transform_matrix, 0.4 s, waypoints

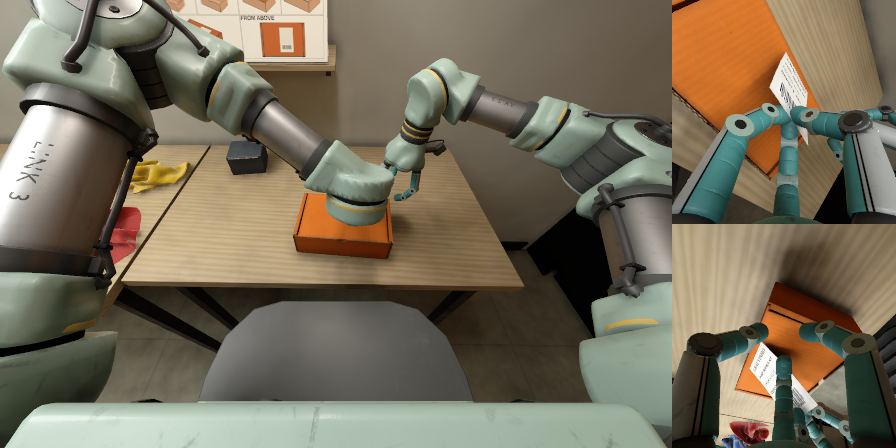R 538 -138 131, 1 15 -99, -98 20 2, 35, tips 0 -26 147, 22 13 146, -22 13 146. L 472 -43 144, 65 -6 -76, 76 -7 65, 2, tips 0 15 143, 5 4 144, -4 5 145. Base. Head 0 50. Camera 103 -1 519, 64 0 -77, 0 -100 0
right matrix: -0.199 -0.980 0.015 0.538 -0.969 0.199 0.148 -0.138 -0.147 0.015 -0.989 0.131; gripper: 0.035; thumb: 0.000 -0.026 0.147; index: 0.022 0.013 0.146; middle: -0.022 0.013 0.146
left matrix: 0.092 0.758 0.645 0.472 0.996 -0.073 -0.056 -0.043 0.005 0.648 -0.762 0.144; gripper: 0.002; thumb: 0.000 0.015 0.143; index: 0.005 0.004 0.144; middle: -0.004 0.005 0.145
base: 0.000 0.000 0.000
head: 0.000 0.873

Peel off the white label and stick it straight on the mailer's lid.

right matrix: -0.154 -0.988 0.008 0.529 -0.983 0.154 0.105 -0.109 -0.105 0.009 -0.994 0.127; index: 0.023 0.013 0.146; middle: -0.022 0.013 0.147
left matrix: 0.091 0.758 0.645 0.448 0.996 -0.072 -0.056 -0.040 0.004 0.648 -0.762 0.103; gripper: 0.038; thumb: 0.000 -0.007 0.129; index: -0.031 0.018 0.109; middle: 0.033 0.020 0.108
head: -0.003 0.873
